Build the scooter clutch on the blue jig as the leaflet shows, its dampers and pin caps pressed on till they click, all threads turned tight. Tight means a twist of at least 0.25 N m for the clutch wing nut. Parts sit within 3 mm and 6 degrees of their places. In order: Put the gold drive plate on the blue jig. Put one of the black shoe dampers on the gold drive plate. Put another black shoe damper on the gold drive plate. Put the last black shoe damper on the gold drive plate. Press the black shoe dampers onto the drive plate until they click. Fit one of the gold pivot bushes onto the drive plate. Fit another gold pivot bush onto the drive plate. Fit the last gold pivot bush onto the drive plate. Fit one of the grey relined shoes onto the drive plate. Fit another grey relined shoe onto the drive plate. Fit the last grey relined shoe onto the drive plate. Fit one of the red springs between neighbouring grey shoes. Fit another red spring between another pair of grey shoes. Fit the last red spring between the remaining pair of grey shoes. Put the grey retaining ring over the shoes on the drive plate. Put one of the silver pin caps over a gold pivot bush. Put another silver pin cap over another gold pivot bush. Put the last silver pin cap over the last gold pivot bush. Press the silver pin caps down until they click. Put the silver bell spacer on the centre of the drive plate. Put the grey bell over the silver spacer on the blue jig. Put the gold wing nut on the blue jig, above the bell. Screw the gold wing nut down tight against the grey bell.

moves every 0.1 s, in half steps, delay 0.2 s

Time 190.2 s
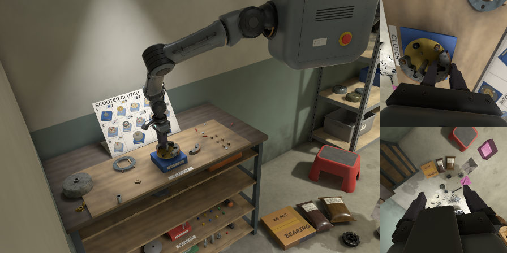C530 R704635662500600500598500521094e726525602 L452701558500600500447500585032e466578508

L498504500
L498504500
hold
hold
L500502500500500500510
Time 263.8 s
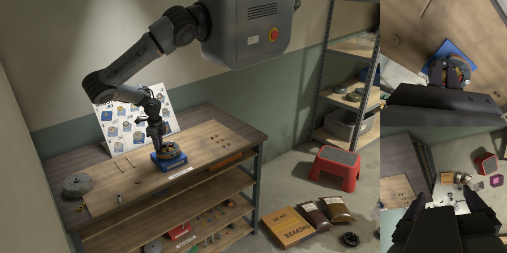C530 R584630690500600500584500554094e626520642 L448698547499600500546500589014e415592489

hold
hold
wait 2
L496500498
hold
hold
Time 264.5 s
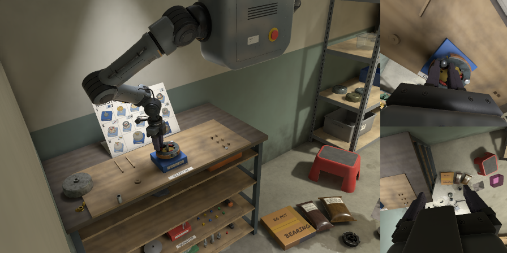C530 R584630690500600500584500554094e626520642 L448698547500600500546500589022e415592489

hold
L500482500
L504460500
L518440505
L537436510500502500506
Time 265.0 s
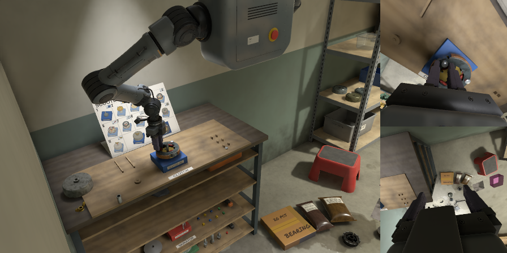C530 R584630690500600500584500554094e626520642 L448693546500600500546500589022e414590488

L571468519498512500500
L601506526498522500500
L616528527500524498500
L613536525500520500500
L611538525500520500500e550556589
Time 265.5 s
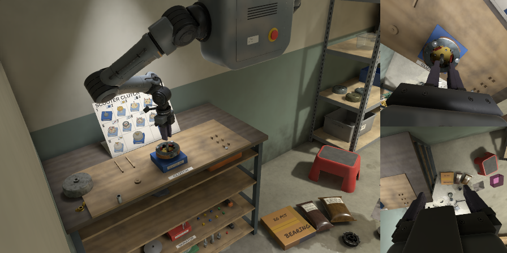C530 R584630690500600500584500554094e626520642 L466687551500600500555500583028e419600500

L612536529500520500500e552548593
L608534529500520500500e565550582
L613536525500520500500e578550571
L611538525500520500500
L611536527500520500500
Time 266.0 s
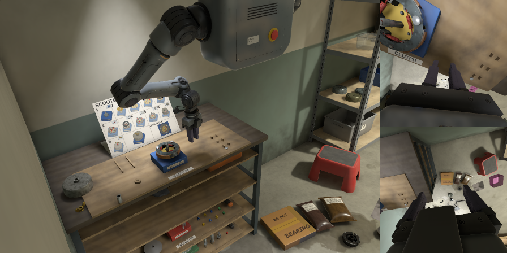C530 R584630690500600500584500554094e626520642 L496697558500600500570500571028e436615522

L607536525500522500500
L601534522500522500500
L581530519500516500500
L559526514500508498500e551514515
L536522508e532512502
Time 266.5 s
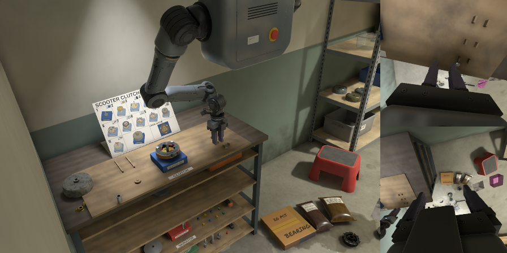C530 R585630690500600500584500554094e626520642 L525707565499600500583501556028e459622537

L520516505502500500500
L508508503
L502502500
hold
hold
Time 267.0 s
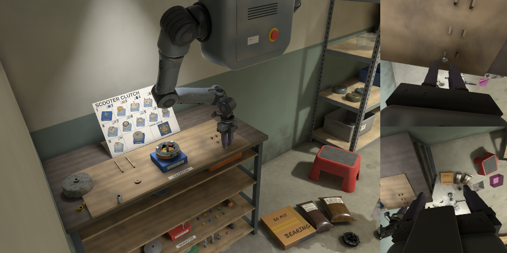C530 R584630690500600500584500554094e626521642 L532712567500600500584500555028e464624537

hold
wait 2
L500516502
L502532502
L502532500
L502524500
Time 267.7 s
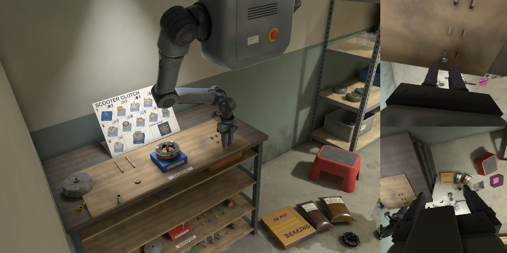C530 R584630690500600500584500554094e626521642 L532714567499600500584500555028e465624538

L498514500
hold
L500500500
L502500500500500498472
hold
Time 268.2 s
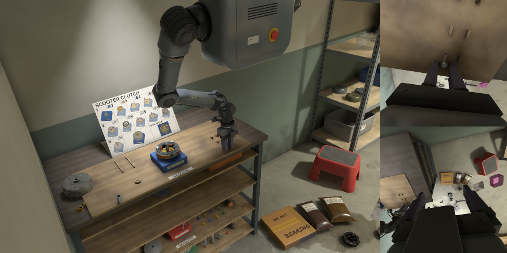C530 R584630690500600500584500554094e626521642 L532719567500600500584500555028e465624538

L498500500
hold
hold
hold
hold
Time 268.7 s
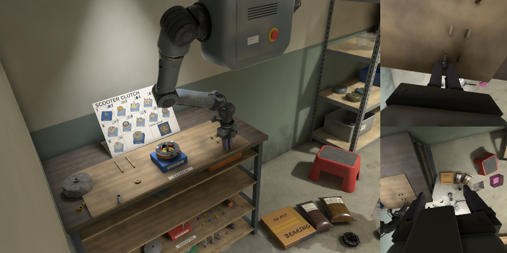C530 R584630690500600500584500554094e626521642 L532719567500600500584499555014e465624538

hold
L498482500
L490462495500498500500
L457458481498486500500
L422464465498472502500
L401466456500462502500
L393466451500458500500
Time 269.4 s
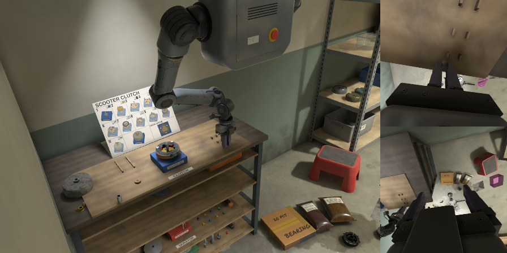C530 R585630690500600500584500554094e626521642 L524710563500600500577500563014e456624531

L391466451500458500500
L389466451498458500500
L391466451498458500500
L391466451500458500500
L393468451500458500500
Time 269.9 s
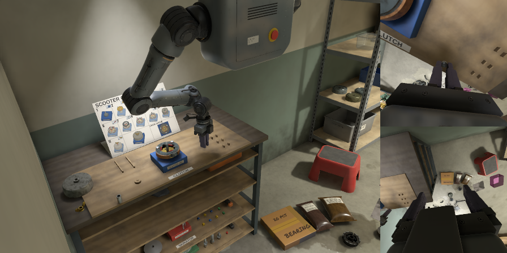C530 R584630690500600500584500554094e626521642 L497702552501600500551500586014e432614508

L397470453500458500500
L416478463500464500500
L438486472500474500500
L461496483500488500500
L475504490
